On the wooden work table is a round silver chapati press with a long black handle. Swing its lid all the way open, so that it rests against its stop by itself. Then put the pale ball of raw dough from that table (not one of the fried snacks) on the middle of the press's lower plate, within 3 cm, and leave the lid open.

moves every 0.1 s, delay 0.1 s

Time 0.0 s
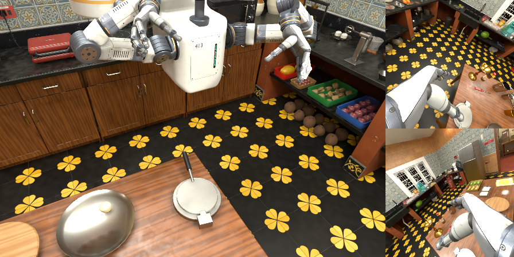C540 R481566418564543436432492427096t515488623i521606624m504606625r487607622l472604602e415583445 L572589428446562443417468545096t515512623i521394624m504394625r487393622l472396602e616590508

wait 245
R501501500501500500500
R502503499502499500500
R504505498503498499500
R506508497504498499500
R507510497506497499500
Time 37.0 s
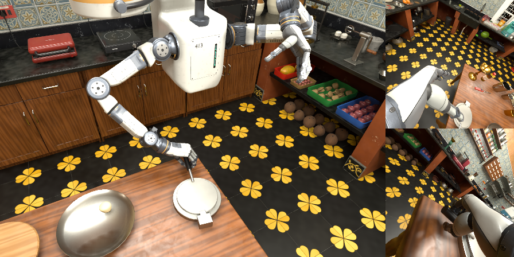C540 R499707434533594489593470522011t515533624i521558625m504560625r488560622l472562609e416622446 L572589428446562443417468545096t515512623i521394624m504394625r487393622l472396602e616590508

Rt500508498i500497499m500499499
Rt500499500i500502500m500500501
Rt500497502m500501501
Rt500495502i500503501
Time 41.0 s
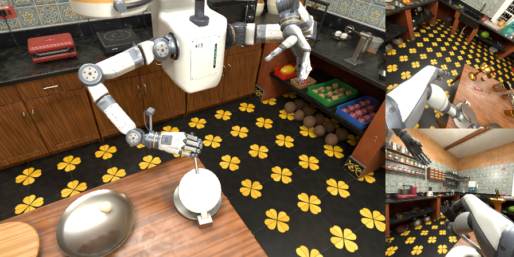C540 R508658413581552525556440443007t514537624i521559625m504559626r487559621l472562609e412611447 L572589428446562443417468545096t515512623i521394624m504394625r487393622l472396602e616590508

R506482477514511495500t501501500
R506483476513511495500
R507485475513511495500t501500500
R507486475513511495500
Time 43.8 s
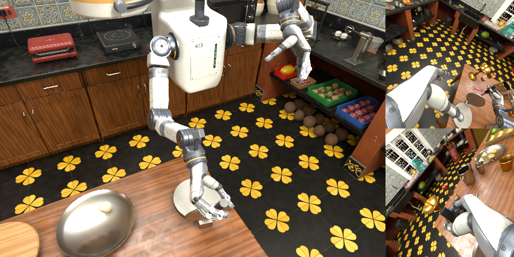C540 R526644339581534452443526422010t515534624i521559625m504559626r487559621l472562609e471649437 L572589428446562443417468545096t515512623i521394624m504394625r487393622l472396602e616590508

hold
hold
hold
hold
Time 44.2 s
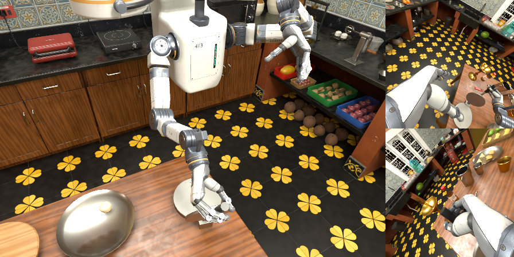C540 R526644338580535451441526423010t515534624i521559625m504559626r487559621l472562610e473648436 L572589428446562443417468545096t515512623i521394624m504394625r487393622l472396602e616590508

Rl501498499
R500499501
hold
hold
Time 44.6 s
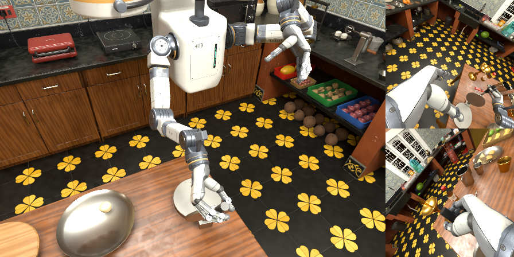C540 R526644338580535451441526423010t515534624i521559625m504559626r487559621l473562609e473648436 L572589428446562443417468545096t515512623i521394624m504394625r487393622l472396602e616590508

hold
hold
Rl500498500
hold
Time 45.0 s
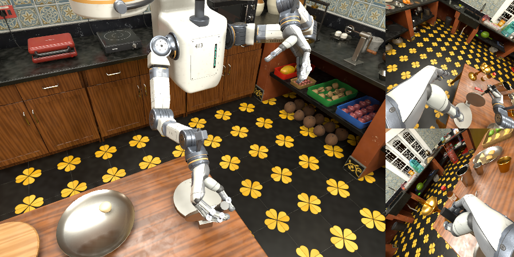C540 R526644338580535451441526423010t515534624i521559625m504559626r487559621l473562609e473648436 L572589428446562443417468545096t515512623i521394624m504394625r487393622l472396602e616590508

hold
hold
hold
hold
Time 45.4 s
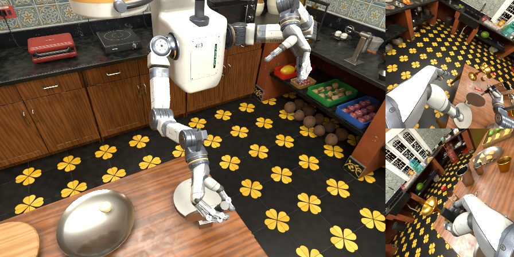C540 R526644338580535451441526423010t515534624i521559625m504559626r487559621l472561609e472648436 L572589428446562443417468545096t515512623i521394624m504394625r487393622l472396602e616590508

hold
Rl501499499
hold
hold
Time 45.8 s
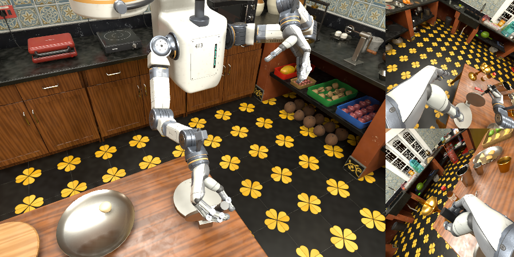C540 R526644338580535451441526423010t515534624i521559625m504559626r487559621l472561609e472648436 L572589428446562443417468545096t515512623i521394624m504394625r487393622l472396602e616590508

Rl501499500
hold
hold
hold
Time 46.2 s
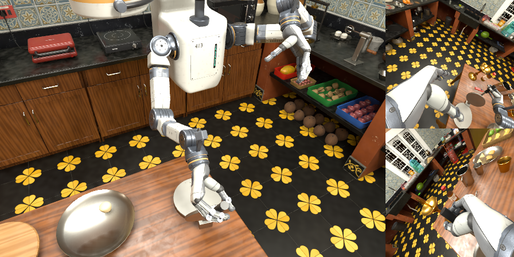C540 R526644338580535451441526423010t515534624i521559625m504559626r487559621l473562609e473648436 L572589428446562443417468545096t515512623i521394624m504394625r487393622l472396602e616590508

hold
hold
hold
hold
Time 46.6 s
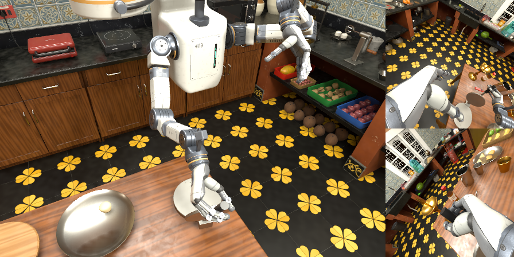C540 R526644338580535451441526423010t515534624i521559625m504559626r487559621l473562609e473648436 L572589428446562443417468545096t515512623i521394624m504394625r487393622l472396602e616590508

hold
hold
hold
Rl500498500
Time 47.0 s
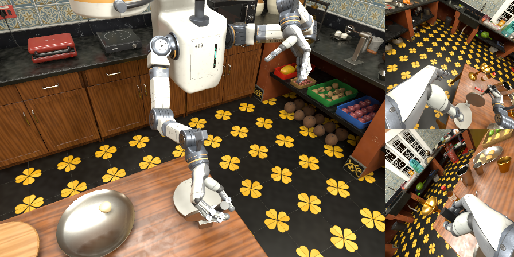C540 R526644338580535451441526423010t515534624i521559625m504559626r487559621l473562609e473648436 L572589428446562443417468545096t515512623i521394624m504394625r487393622l472396602e616590508

hold
hold
hold
hold
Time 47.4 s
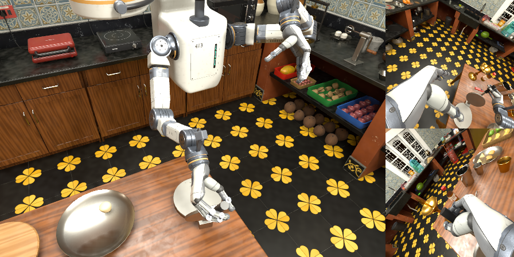C540 R526644338580535451441526423010t515534624i521559625m504559626r487559621l472561609e473648436 L572589428446562443417468545096t515512623i521394624m504394625r487393622l472396602e616590508

hold
Rl501499500
hold
hold
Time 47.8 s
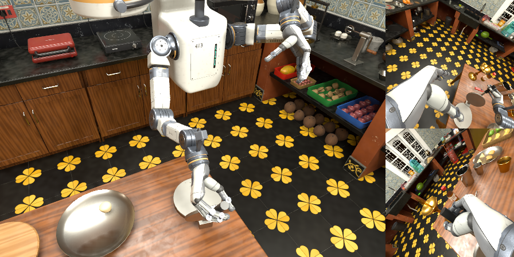C540 R526644338580535451441526423010t515534624i521559625m504559626r487559621l472561609e472648436 L572589428446562443417468545096t515512623i521394624m504394625r487393622l472396602e616590508

hold
hold
hold
hold
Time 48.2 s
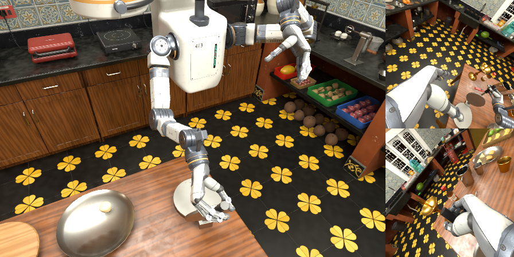C540 R526644338580535451441526423010t515534624i521559625m504559626r487559621l473562610e472648436 L572589428446562443417468545096t515512623i521394624m504394625r487393622l472396602e616590508

hold
hold
hold
Rl500499499
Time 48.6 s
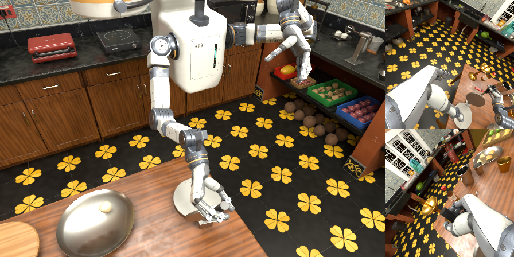C540 R526644338580535451441526423010t515534624i521559625m504559626r487559621l473562610e472648436 L572589428446562443417468545096t515512623i521394624m504394625r487393622l472396602e616590508

hold
hold
hold
hold
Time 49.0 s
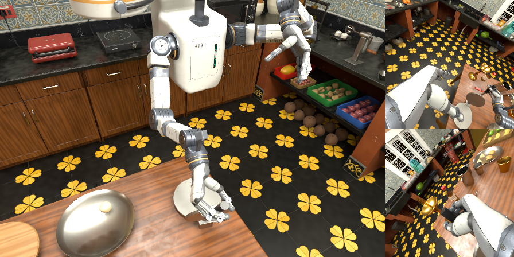C540 R526644338580535451441526423010t515534624i521559625m504559626r487559621l472562609e473648436 L572589428446562443417468545096t515512623i521394624m504394625r487393622l472396602e616590508

hold
hold
hold
hold
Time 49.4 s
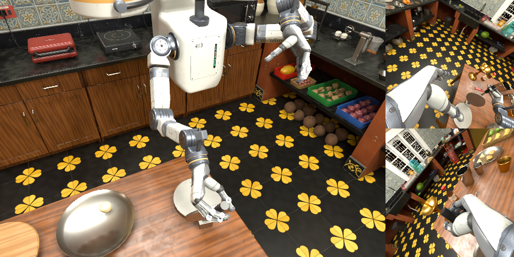C540 R526644338580535451441526423010t515534624i521559625m504559626r487559621l472562609e473648436 L572589428446562443417468545096t515512623i521394624m504394625r487393622l472396602e616590508

R500497499t500497500i500503500m500503499r500503500l501501500
R499493499t500485500i500515500m500513499r500513500l500510501
R497486499t500474500i500524500m500526500r500527500l500525501
R492481501t500466500i500534500m500530501r500535500l498536495
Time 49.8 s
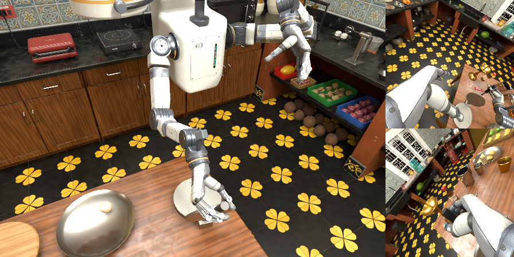C540 R526643337580535451441526423019t515530624i521564625m504564625r487564621l473565609e473648436 L572589428446562443417468545096t515512623i521394624m504394625r487393622l472396602e616590508

R484478505t500473500i500527500m500523501r500527500l500527493
R477477511m500516499l501513495e480499499
R470478517500499501500m500508499r500505500
R464481521500498504500
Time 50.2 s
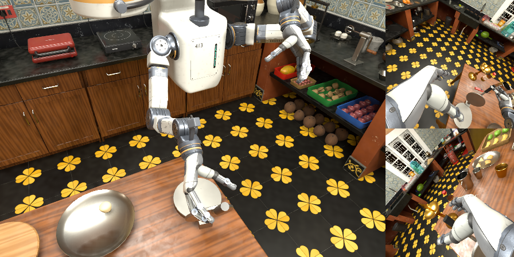C540 R520634340580535451441526423088t514495624i521599626m504596626r487599622l472599605e468647434 L572589428446562443417468545096t515512623i521394624m504394625r487393622l472396602e616590508

R464488521501495509500
R466496520502493514500
R468504518502492516500
R468510517501491517500
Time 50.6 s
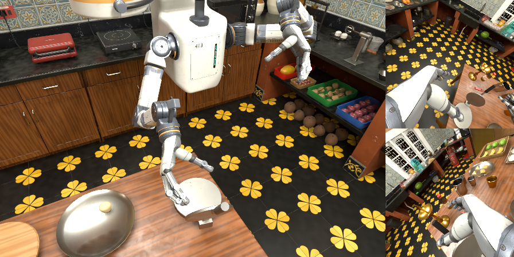C540 R504629348577545456443520420091t515493624i521600626m504600625r487601622l472601604e455646436 L572589428446562443417468545096t515512623i521394624m504394625r487393622l472396602e616590508

R470514515501491517500
R470517515502492517500
R472519515502492517500
R472520515501492517500
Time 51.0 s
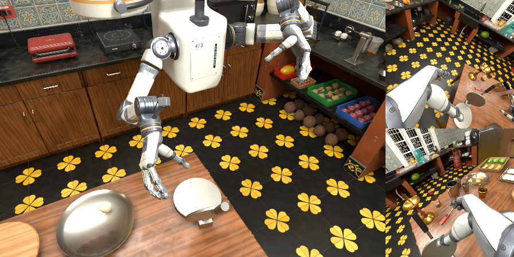C540 R490635356568565466450507414091t515493624i521600626m504600625r487601622l472601604e440644440 L572589428446562443417468545096t515512623i521394624m504394625r487393622l472396602e616590508

R472521514501492517500
R474521514502492516500e474491516
R473522514502492517500
R474521514501492517500
